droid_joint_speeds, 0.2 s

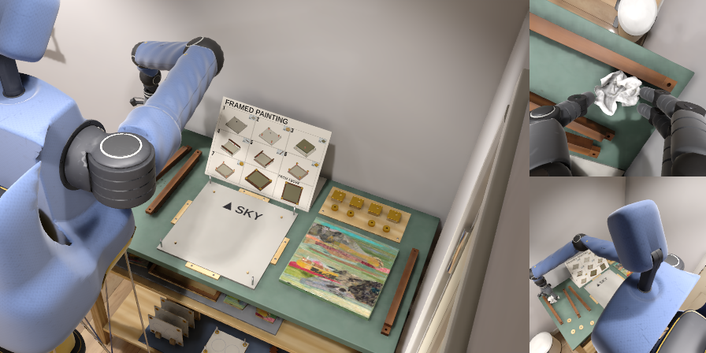R joints 85 -8 -120 60 -62 9 143, 818 205 62, 0 0 -100, 94 33 -1, 73, tips 0 -50 176, 15 45 178, -15 45 178. Torso joints 928. Base. Camera -647 -852 1571, 66 27 -70, 42 -91 5

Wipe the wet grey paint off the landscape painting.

[-0.07, -0.04, -0.02, -0.11, 0.02, -0.01, -0.05, 0.54, 0.000, -0.002, -0.002, 0.000, -0.001, -0.002, 0.000, -0.001, -0.002, 0.000, 0.000, 0.000, 0.00]
